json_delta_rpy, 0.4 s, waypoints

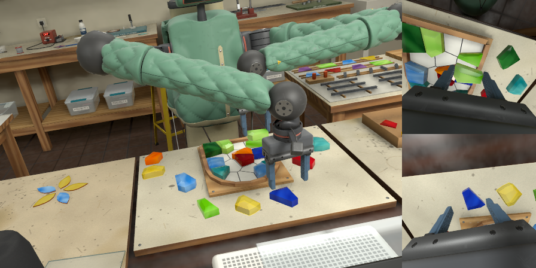R 835 79 865, 0 0 -100, 13 -99 0, 77. L 559 74 878, 0 0 -100, -2 100 0, 63. Camera 1546 -165 1371, -90 6 -43, 13 98 -13

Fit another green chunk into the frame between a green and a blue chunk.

{"right": {"position": {"x": -0.5, "y": 1.0, "z": 0.0}, "rotation": {"roll": 0.1, "pitch": -0.1, "yaw": -48.7}}, "left": {"position": {"x": 1.6, "y": -5.4, "z": -8.6}, "rotation": {"roll": 0.0, "pitch": -0.4, "yaw": -3.7}, "grip": 0.49}}
